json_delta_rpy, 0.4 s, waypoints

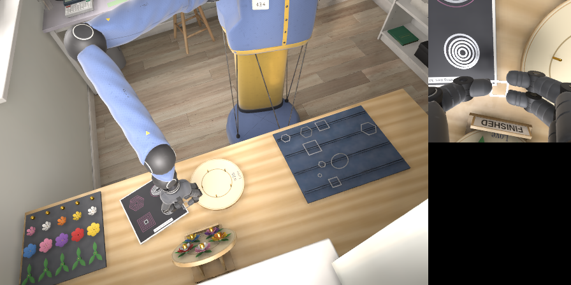R 813 -450 832, -2 1 -100, -42 91 2, 18, tips 0 -22 158, 15 18 159, -15 20 160. Base. Camera 1193 -225 1848, -53 -7 -84, 7 99 -13

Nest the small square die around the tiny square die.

{"arm": {"position": {"x": 26.9, "y": -121.0, "z": -10.4}, "rotation": {"roll": -0.1, "pitch": 0.0, "yaw": 3.5}, "grip": 0.11, "thumb": {"thumb_x": 0.0, "thumb_y": 0.7, "thumb_z": 0.2}, "index": {"index_x": 0.0, "index_y": 0.5, "index_z": 0.6}, "middle": {"middle_x": 0.0, "middle_y": -1.8, "middle_z": -0.3}}}
